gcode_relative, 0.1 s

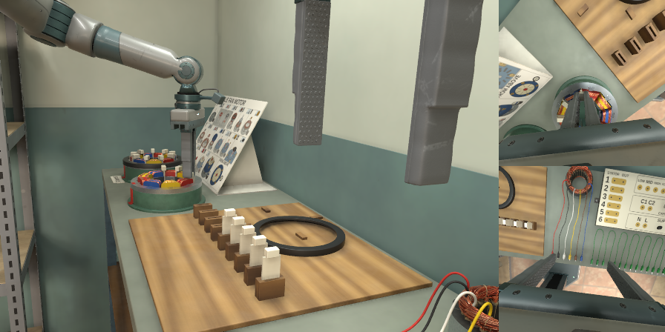R 466 -234 286, 0 0 -100, 0 -100 0, 128. L 526 546 85, 0 -1 -100, -55 -84 1, 11. Base. Camera 286 -477 331, 36 91 -21, 93 -37 3

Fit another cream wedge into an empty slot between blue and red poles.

T2 G91 G1 X0.0 Y0.0 Z0.0 A0.0 B0.0 C0.0 S21.8
